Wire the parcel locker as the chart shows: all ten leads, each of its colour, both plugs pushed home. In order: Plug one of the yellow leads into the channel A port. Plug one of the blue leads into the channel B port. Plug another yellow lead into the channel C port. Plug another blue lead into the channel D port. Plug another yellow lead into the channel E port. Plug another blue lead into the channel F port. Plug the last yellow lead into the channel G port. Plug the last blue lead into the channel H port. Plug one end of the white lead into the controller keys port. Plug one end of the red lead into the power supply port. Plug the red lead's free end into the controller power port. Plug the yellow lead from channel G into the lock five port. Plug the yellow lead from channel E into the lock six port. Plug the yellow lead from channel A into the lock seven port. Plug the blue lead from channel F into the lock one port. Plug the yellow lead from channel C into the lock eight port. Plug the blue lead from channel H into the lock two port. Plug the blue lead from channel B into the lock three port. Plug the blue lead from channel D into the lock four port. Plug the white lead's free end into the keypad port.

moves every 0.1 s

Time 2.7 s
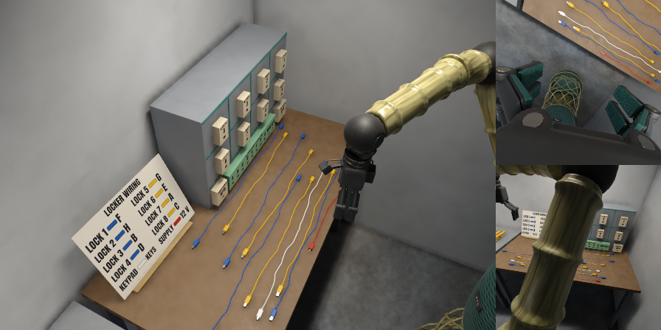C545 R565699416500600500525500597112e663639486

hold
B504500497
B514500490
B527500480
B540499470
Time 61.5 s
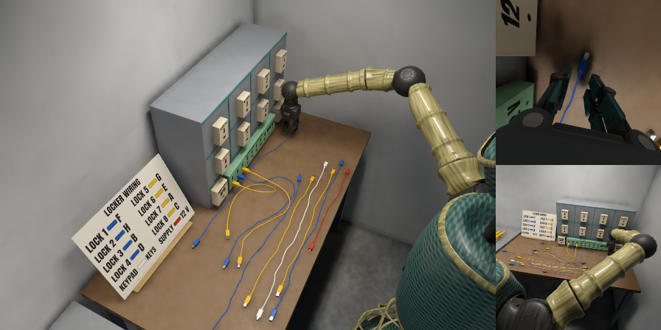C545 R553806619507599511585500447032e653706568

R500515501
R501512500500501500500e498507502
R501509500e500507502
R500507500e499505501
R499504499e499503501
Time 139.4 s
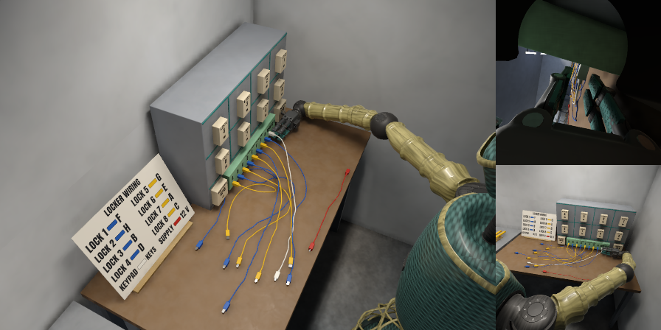C545 R538804608444501417501600501032e644762570

R515478511503501499500
R513463503506503497500
R515459496510505495500
R518465490513506492500
R521477485515507490500
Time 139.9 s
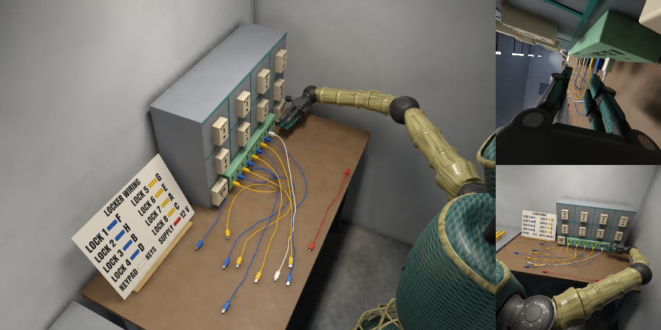C545 R546788610439517422509599514032e665743576

R523488481515508490500e569469502
R523494479514509491500e564478499
R521496480514509490500
R519498480513509489500
R518498479513510489500
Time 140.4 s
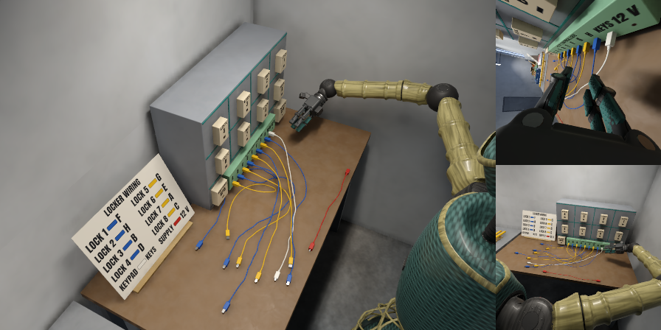C545 R558785600434547442531588535032e698729575

R518498480512510489500
R518498481511510489500
R518500482510511488500
R517500482509511488500
R517500482509511488500e523499493
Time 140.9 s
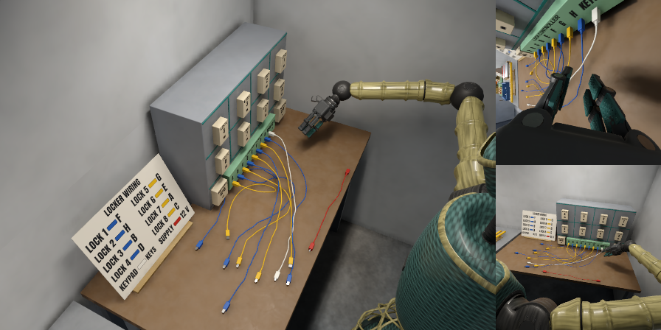C545 R568785589436570468556571543032e717725571

R518501483508512487500e519500494
R517501483507513487500e515499495
R517501483506513488500
R517501482505513488500
R517501482505514487500
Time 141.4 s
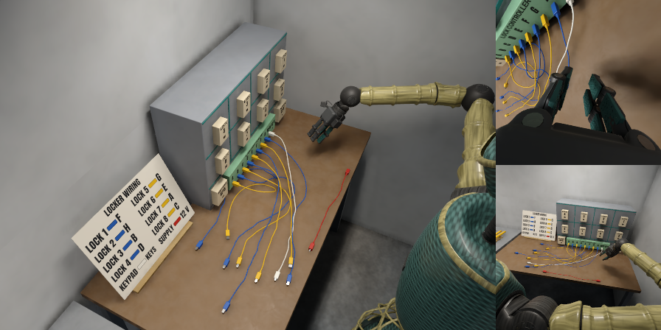C545 R578785580449586492579551534032e726726568

R517502482504514487500
R517501482503515488500
R518501482502515488500
R518502482502515488500
R518503481501516488500
